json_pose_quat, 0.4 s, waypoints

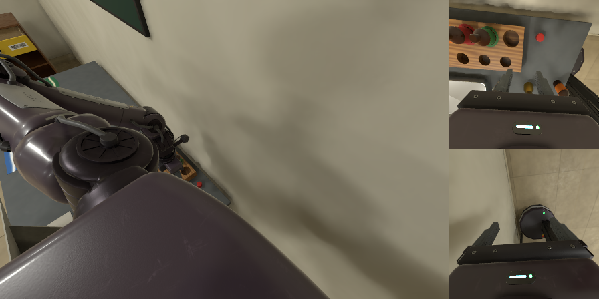R 155 -466 252, 0 0 -100, -100 0 0, 110. L 191 456 151, 0 0 -100, 0 -100 0, 49. Base. Head 48 54. Camera 101 54 803, 40 44 -81, 74 -67 0
{"right": {"position": [0.155, -0.466, 0.252], "rotation": [0.002, 0.706, -0.708, 0.000], "gripper": 0.110}, "left": {"position": [0.191, 0.456, 0.151], "rotation": [0.001, 1.000, 0.002, 0.000], "gripper": 0.049}, "base": [0.000, 0.000, 0.000], "head": [0.830, 0.940]}

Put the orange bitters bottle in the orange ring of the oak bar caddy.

{"right": {"position": [0.154, -0.467, 0.251], "rotation": [0.001, 0.706, -0.708, 0.000]}, "left": {"position": [0.104, 0.325, 0.138], "rotation": [0.002, 1.000, 0.003, 0.000], "gripper": 0.052}}
